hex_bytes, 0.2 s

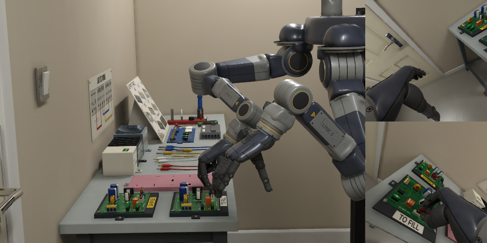R 71 483 1727, -2 100 2, -100 -3 4, 1, tips 15 36 124, 24 52 125, 6 52 124, -10 43 56, -22 42 51. L 124 384 1335, 0 100 0, 99 0 13, 96, tips 15 12 123, 21 -106 124, 4 -106 125, -13 -107 122, -28 -104 102. Base. Camera 1339, -1 17 99, 100 3 0

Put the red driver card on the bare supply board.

7F580B815800800800FFF800800800800800800800800800800800800800800800800800800800800800000800800800800800800800800800800800800800800800800800800
